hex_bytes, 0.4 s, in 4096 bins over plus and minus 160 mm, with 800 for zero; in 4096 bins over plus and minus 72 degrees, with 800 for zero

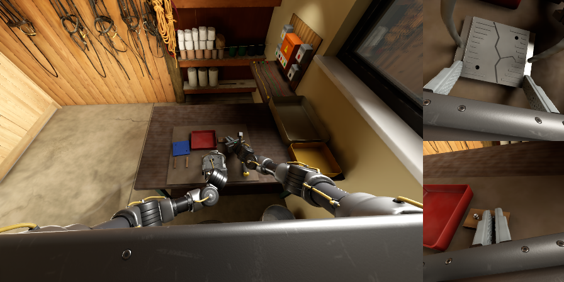R 105 781 556, -37 45 81, 91 1 41, 8. L 16 782 342, -3 82 58, 100 0 5, 101. Base. Head -2 55. Camera 818, 0 82 57, 100 0 0

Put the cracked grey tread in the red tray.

7FA7FD8057FB7F77FFCFC7F77FC7738008008002B5800800800800800
